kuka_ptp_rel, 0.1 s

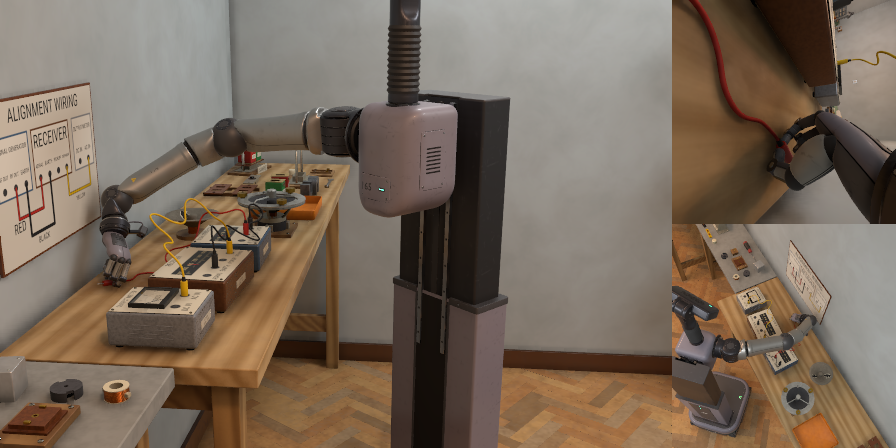R joints 85 65 60 52 162 59 42, 518 -416 859, 41 -3 -91, 8 100 0, 1, tips 16 29 89, 16 49 90, 6 37 54, -8 34 49. Torso joints 812. Base. Camera 1117 1075 1418, -62 -74 -26, -77 64 0

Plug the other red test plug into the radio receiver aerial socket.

PTP_REL {A1 3.34, A2 1.20, A3 -1.04, A4 2.47, A5 -2.99, A6 0.22, A7 1.92}
GRIP(0.0)
SET_middle({middle_x 0.0, middle_y 1.0, middle_z -0.5})
SET_ring({ring_x 0.0, ring_y 1.0, ring_z -1.6})
